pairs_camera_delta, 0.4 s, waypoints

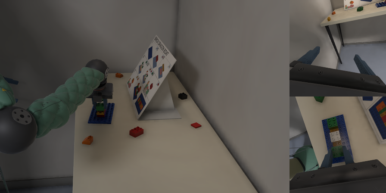R -185 38 1480, -3 64 77, 100 4 0, 31. L -645 -26 1766, 83 21 52, 21 75 -62, 110. Base. Camera 1471, 3 -92 -40

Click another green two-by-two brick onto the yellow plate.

R: position x=+1 y=+6 z=+3 rotation rx=+0.0 ry=-0.5 rz=-0.1 grip=-10 | L: position x=+0 y=+0 z=+0 | base forward=+0 left=+0 turn_left=+0.0
